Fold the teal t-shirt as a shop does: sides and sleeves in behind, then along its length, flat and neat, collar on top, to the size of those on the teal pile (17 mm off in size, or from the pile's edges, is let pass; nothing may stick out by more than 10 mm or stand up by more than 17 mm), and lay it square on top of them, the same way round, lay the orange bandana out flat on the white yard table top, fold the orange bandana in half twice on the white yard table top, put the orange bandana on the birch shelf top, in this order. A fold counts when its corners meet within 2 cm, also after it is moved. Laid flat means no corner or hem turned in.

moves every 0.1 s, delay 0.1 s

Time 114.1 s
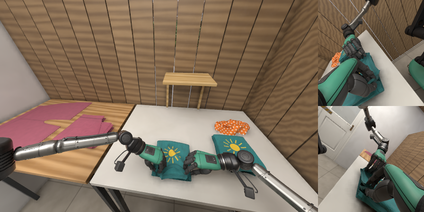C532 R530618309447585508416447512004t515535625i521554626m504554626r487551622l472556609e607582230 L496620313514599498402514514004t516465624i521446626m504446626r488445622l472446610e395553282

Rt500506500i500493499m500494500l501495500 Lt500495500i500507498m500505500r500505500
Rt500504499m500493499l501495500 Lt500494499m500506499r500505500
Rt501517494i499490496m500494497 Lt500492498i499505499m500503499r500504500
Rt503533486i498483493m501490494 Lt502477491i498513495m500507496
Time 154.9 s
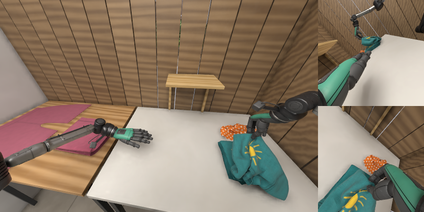C532 R603586331498598479514521597000t516545622i521558626m504553626r487548622l472550609e624544236 L466618340545589496411545508030t555396575i527356597m504347602r482356597l460377585e391559276

R497468483506500500500 L490493492500496501500
R497467484506500499500 L490494491500496501500
R496465484506500499500 L490494491500496501500
R495463483506500499500 L490494492500497500500
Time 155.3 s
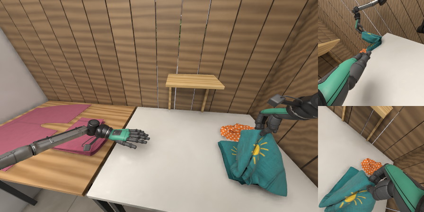C532 R602573324498599488514512598000t516545622i521558626m504553626r487548622l472550609e626539227 L462615337544590499410545502030t555396575i527356597m504347602r482356597l460377585e386556271

R493462483506500500500 L490494492500497500500
R492465484505500499500 L491494492500496501500
R491472487505500499500 L491493492500496501500
R491481491504500500500 L490493492500496501500
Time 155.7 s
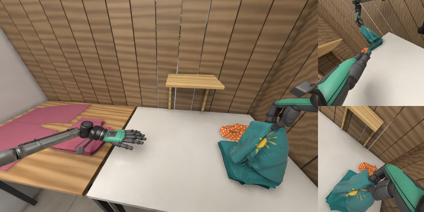C532 R600559318500600497515503599000t516545622i521558626m504553626r487548622l472550609e627534220 L458613334544590501410544498030t555396575i527356597m504347602r482356597l460377585e382552266

R489490496503500500500 L490494492500496501500
R484494499 L491495493500496501500
R477497501501500500500 L492495494500497500500
R472498503 L493496495499498500500
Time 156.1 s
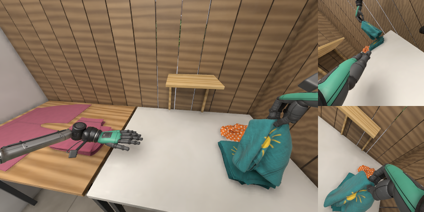C532 R595553316501600502515498599000t516545622i521558626m504553626r487548622l472550609e627533219 L454611331542591504410542493030t555396575i527356597m504347602r482356597l460377585e378548261

R467498504 L495497495499498500500
R463498504e497508529 L496498497
R460498504 L497498498500499500500
R459499505
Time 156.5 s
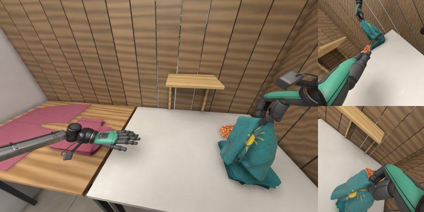C532 R582553317500600502515498599000t516545622i521558626m504553626r487548622l472550609e626536228 L452609329542591504410542490030t555396575i527356597m504347602r482356597l460377585e377545258

R458499505501499500500
R458499505
R460499505
R462500504
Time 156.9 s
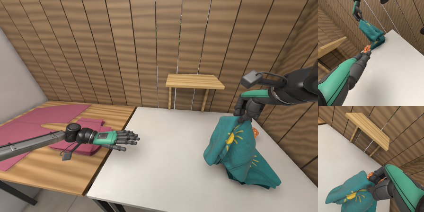C532 R566552319500600503514497599000t516545622i521558626m504553626r487548622l472550609e622539243 L451609329542591505410542489030t555396575i527356597m504347602r482356597l460377585e377545257

R465500504
R466501504
R466502504e480499529
R466503504e479498528
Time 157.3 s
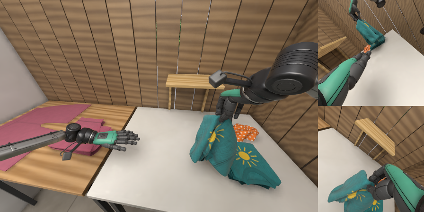C532 R551553321500600503514497599000t516545622i521558626m504553626r487548622l472550609e615541257 L451609329542591505410542489030t555396575i527356597m504347602r482356597l460377585e377545257

R466504504500500500500e478499527
R466505503e476501526
R466505504e478496523
R466506503500500500500e480489520
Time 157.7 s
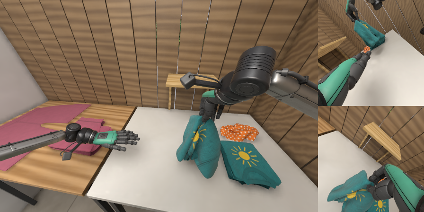C532 R537554322501600503515497599000t516545622i521558626m504553626r487548622l472550609e606541268 L451609329542591505410542489030t555396575i527356597m504347602r482356597l460377585e377545257

R468508503499500500500e479491519
R469507503e478494518
R471508503e480491515
R473507502e482490513
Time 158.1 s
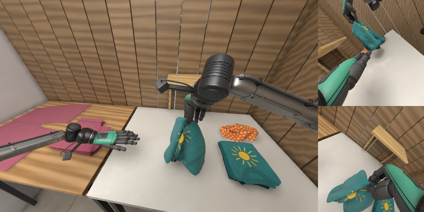C532 R524558324501600502515498599000t516545622i521558626m504553626r487548622l472550609e597538276 L451609329542591505410542489030t555396575i527356597m504347602r482356597l460377585e377545258

R477507501500500501500e482494511
R480509501499500501500e483501510
R482508501e486502508
R485508500
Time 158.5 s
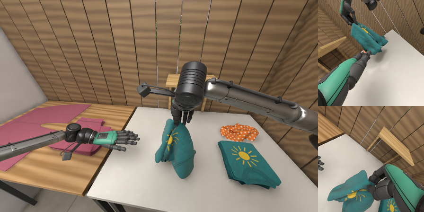C532 R514561324500600501515499599000t516545622i521558626m504553626r487548622l472550609e590535280 L451609329542591505410542489030t555396575i527356597m504347602r482356597l460377585e377545257

R488506499
R491504500
R495503500499500500500
hold
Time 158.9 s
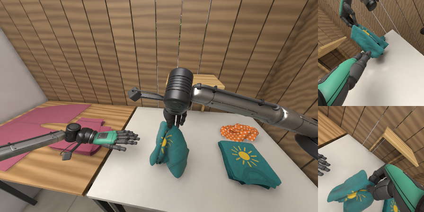C532 R509564324500600501515499599000t516545622i521558626m504553626r487548622l472550609e586536282 L451609329542591505410542489030t555396575i527356597m504347602r482356597l460377585e377545257

hold
R500499500
hold
hold
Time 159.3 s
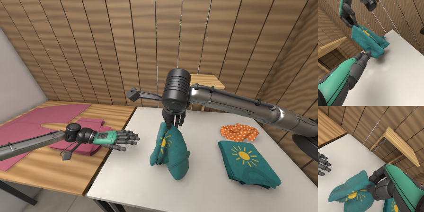C532 R508564324500600500515500599000t516545622i521558626m504553626r487548622l472550609e586536283 L451609329542591505410542489030t555396575i527356597m504347602r482356597l460377585e377545257

hold
R500503500
R500507500499500500500
R500513501498500500500
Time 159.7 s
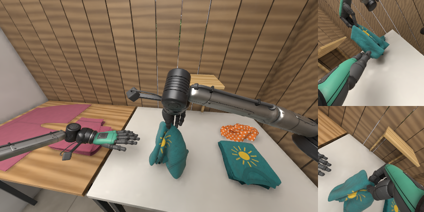C532 R508564325500600500515500599000t516545622i521558626m504553626r487548622l472550609e586537283 L451609329542591505410542489030t555396575i527356597m504347602r482356597l460377585e377545257

R501516503498500500500
R501520504497500501500
R501523506496500501500
R501525508495500501500
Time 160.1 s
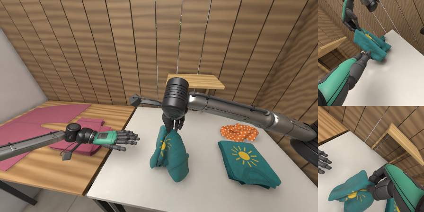C532 R508571325500600496515504599000t516545622i521558626m504553626r487548622l472550609e586540282 L451609329542591505410542489030t555396575i527356597m504347602r482356597l460377585e377545257

R502525511495500501500
R503525514495500501500
R503525516495500501500e497507500
R503525517495500501500e497506500
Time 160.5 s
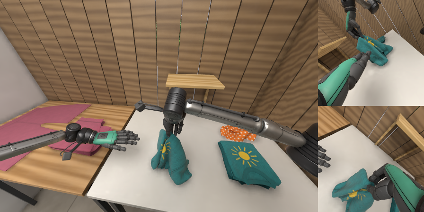C532 R509581330498599489515511598000t516545622i521558626m504553626r487548622l472550609e586545282 L451609329542591505410542489030t555396575i527356597m504347602r482356597l460377585e377545257

R503524518495500501500
R503524517494500501500
R502524517494500501500
R502524517494500501500
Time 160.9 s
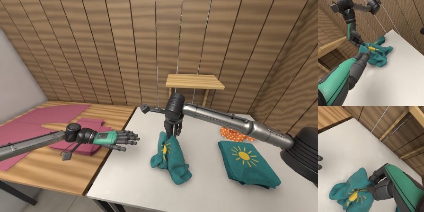C532 R510591337497598481514519597000t516545622i521558626m504553626r487548622l472550609e583548282 L451609329542591505410542489030t555396575i527356597m504347602r482356597l460377585e377545258

R503524517494500501500
R503524516494500501500
R503524516494500501500
R502524517495500501500
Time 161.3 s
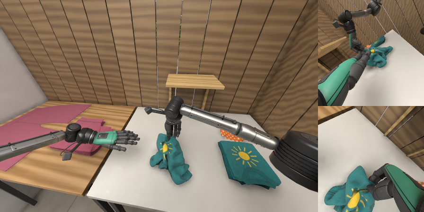C532 R511601343496596472514528595000t516545622i521558626m504553626r487548622l472550609e579551283 L451609329542591505410542489030t555396575i527356597m504347602r482356597l460377585e377545257

R503525517495501501500
R503524516494501501500
R502523516494500501500
R502521515494500501500
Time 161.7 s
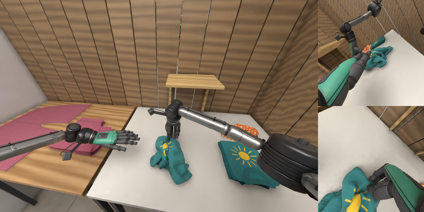C532 R512611350495593464514537592000t516545622i521558626m504553626r487548622l472550609e572554284 L451609329542591505410542489030t555396575i527356597m504347602r482356597l460377585e377545257

R502519513495500501500
R502516511496500501500
R501514509497500500500
R501510507497500500500
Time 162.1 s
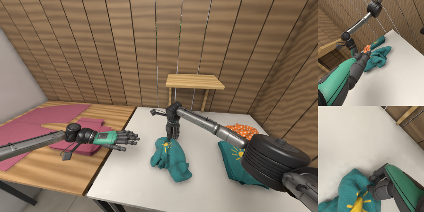C532 R513619355493590456513544589000t516545622i521558626m504553626r487548622l472550609e563556286 L451609329542591505410542489030t555396575i527356597m504347602r482356597l460377585e377545257

R501507504
R501504502
R500502501500500500500
R500500500
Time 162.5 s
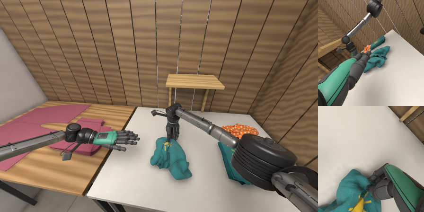C532 R513622357493588453513547587000t516545622i521558626m504553626r487548622l472550609e558556286 L451609329542591505410542489030t555396575i527356597m504347602r482356597l460377585e377545257

hold
hold
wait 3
Lt502501500i500501501
Lt516514508i498508508m500505505r501501501
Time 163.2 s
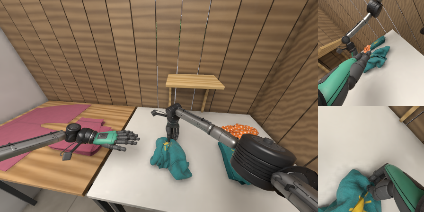C532 R513622357493588453513547587000t516545622i521558626m504553626r487548622l472550609e558556286 L451609329542591505410542489030t555396575i527356597m504347602r482356597l460377585e377545258

Lt523542526i496520518m500516514r502508509l501502503
Lt506571542i495527522m500530520r504521517l504507509
Lt466589542i496527518m500534515r504528519l509516515
Lt445577525m500529510r503523513l510516514
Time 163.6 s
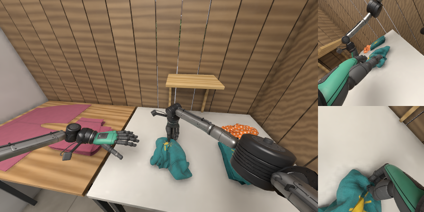C532 R513622357493588453513547587000t516545622i521558626m504553626r487548622l472550609e558556286 L451609329542591505410542489050t577433599i523374613m504363615r484364607l462379588e377545258

Lt455546507i499511505m500518504r502516507l507510508
Lt476523498r501510504l503504503
Lt490509498
Rt504528484i499479490m500489494r500501500l500501500 L501499499t492496500i500505502m500505500r500507501l501503502
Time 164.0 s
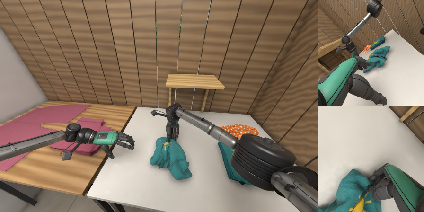C532 R513622357493588453513547587000t516545622i521558626m504553626r487548622l472550609e558556286 L451609329542591505410542489096t523508624i521393624m504393625r487390621l471395602e377545258

Rt501513493i500490495m500499497r500509501l499507501 L502499500500499500500t495487501i500510501m500510500r500511500l501507504
R500499501501500500500t500489501i500506499m500512499r500516501l499515501 L503499500500498501500i500511501m500512500r500512500l501509505
Rt499478503i501513500m501512499r499525501l501518500 L504498500500497501500t499490500i500511500m500512500r500512500l501509504
R500499501502500500500t499474503i500514500m500516500r500517500l501512499 L506497499500496501500i500511500m500512500r500512500l501510504
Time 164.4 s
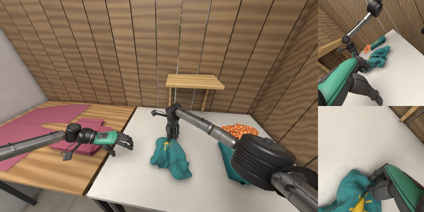C532 R513622357493588454513547587000t516545621i521559625m504557625r487556622l471557610e558556286 L452609329542591505410542488083t515501624i521404626m504403625r488403622l472402606e377545257

R500499501502500500500t499483502i500509501m500510501r501508499l501508499 L508497499499496501500i500511500m500512500r500512500l500508502
R500499502502500500500t500494500m500505501l500506500 L509497500499495502500t500499498i500511500m500512500r500512500l500511501
R501499503502500500500i500499500 L510496500499494502500t500493500i500511500m500512500r500512500l500512500
R501498505502500500500t500501500 L511496500499493502500t500488500i500511500m500511500r500511500l500511500
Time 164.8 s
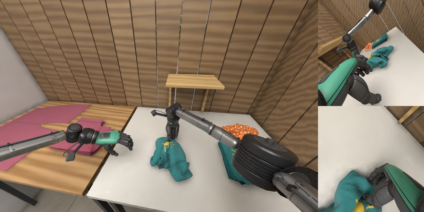C532 R513622358493590456513544589036t515521624i521572626m504572625r488572622l472571609e559556286 L455608329540592507410540483063t515495624i521417626m504418625r488418622l473414609e376544257

R502496508502500499500 L511495499499493502500t500488500i500505500m500505500r500505500l500505500
R501494509503500499500 L512495500499492503500t500490500i500504500m500503500r500503500l500504500
R501492508504499500500 L512495500499492503500t500499500i500504500m500502500
R502489505505497500500e511493501 L513495500499492502500t501489498i500509498m500505499
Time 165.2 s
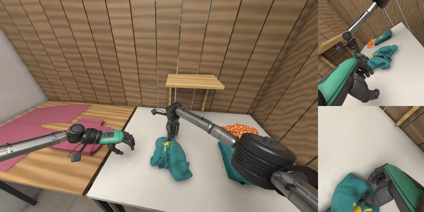C532 R513621361494591459513542590034t515522624i521571625m504571625r488572622l472574610e558555286 L459607329536593509411537473041t515483624i521427626m504427625r488427622l473425609e376543256

R504482501508495500500 L513495499499493502500t500497500i500501500m500501500
R505474496510493499500 L513495499499493502500t500493499i500501499m500501499
R507469494511492499500 L513495499499493502500t499501501i500496501m500498501
R508468493511491500500 L513495499499492502500
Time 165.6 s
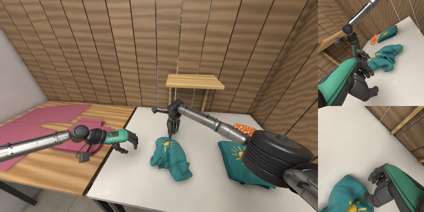C532 R515614362497595468508532594034t515522624i521571625m504571625r488572622l472574610e566553286 L464605329532594511413533463031t515477624i521431625m504430625r488428622l473426609e376542256

R510472493511491500500 L513495500499492503500
R511477489511490501500 L512494500499492503500t500501500
R514481480512488502500 L512495500499492502500
R516484470513486503500 L513495499499492502500
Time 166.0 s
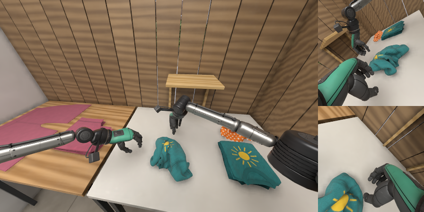C532 R519603359500599484495516599034t515522624i521571625m504571625r488572622l472574610e581551283 L469603329527596512417529453034t515477625i521429626m504429626r488428622l473426609e376542258

R517485461513486503500e552498467 L514495499499493502500
R515488456512485503500 L513494500499493503500
R513491455512485503500 L512495500499492503500
R509495458511486503500 L512495500499492502500e505502510
